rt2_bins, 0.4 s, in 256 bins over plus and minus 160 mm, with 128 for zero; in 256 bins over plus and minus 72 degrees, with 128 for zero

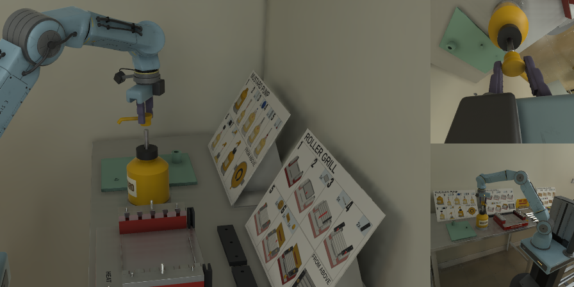R 407 -460 260, -1 0 -100, -86 51 1, 33. Base. Camera -1010 -370 784, 90 -17 -39, -18 -98 1

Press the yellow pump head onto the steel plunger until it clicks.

0 128 128 119 128 128 128 169 128 128 128
